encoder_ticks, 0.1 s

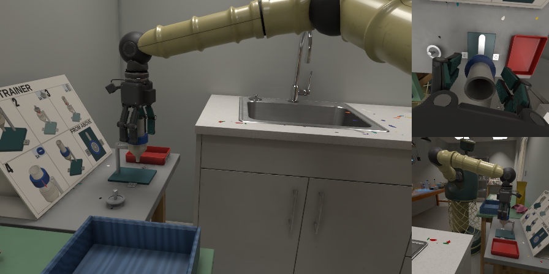R joints 114 42 53 78 -68 -75 -172, 879 -358 134, 0 0 -100, 34 -94 0, 83. Torso joints 580. Camera 215 171 404, 59 -74 -31, -77 -63 4
3350,2524,2652,2941,1280,1194,92,83,580

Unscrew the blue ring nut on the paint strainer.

3354,2522,2646,2941,1285,1197,165,83,580
